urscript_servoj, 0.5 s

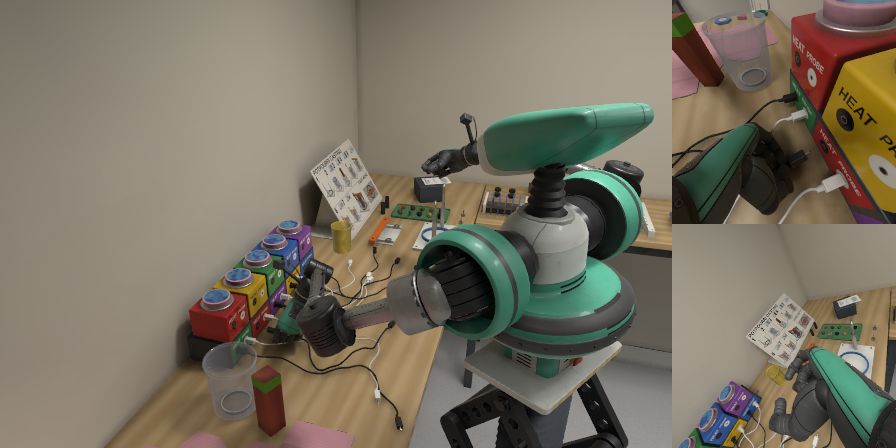R joints 61 78 -48 120 59 -49 115, 552 -243 361, 51 72 -47, 76 -63 -16, 16, tips 17 25 107, 17 69 108, 7 44 74, -10 40 66, -21 39 60. L joints 57 33 -70 73 34 -96 172, 568 280 14, 51 4 -86, 50 -83 26, 0, tips 17 -38 106, 19 -53 108, 7 -45 64, -10 -42 57, -22 -41 52. Torso joints 345. Base. Camera -451 842 895, 72 -54 -43, -62 -79 -4
servoj([1.0610, 1.3538, -0.8296, 2.0859, 1.0222, -0.8555, 2.0148]) # right
rq_move(213) # right
set_thumb([0.017, 0.025, 0.107]) # right
set_index([0.017, 0.069, 0.108]) # right
set_middle([0.007, 0.044, 0.074]) # right
set_ring([-0.010, 0.040, 0.066]) # right
set_little([-0.021, 0.039, 0.060]) # right
servoj([0.9980, 0.5682, -1.2293, 1.2783, 0.5863, -1.6774, 3.0010]) # left
rq_move(255) # left
set_thumb([0.017, -0.038, 0.106]) # left
set_index([0.019, -0.053, 0.108]) # left
set_middle([0.007, -0.045, 0.064]) # left
set_ring([-0.010, -0.042, 0.057]) # left
set_little([-0.022, -0.041, 0.052]) # left
set_torso([0.345])
set_base([0.000, 0.000, 0.0000])

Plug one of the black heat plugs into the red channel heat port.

rq_move(212) # right
servoj([1.0191, 0.5688, -1.2136, 1.2362, 0.6326, -1.6633, 2.9000]) # left
set_thumb([0.018, -0.044, 0.103]) # left
set_index([0.020, -0.046, 0.104]) # left
set_middle([0.007, -0.045, 0.063]) # left
set_little([-0.022, -0.042, 0.051]) # left
set_base([0.000, 0.000, 0.0001])
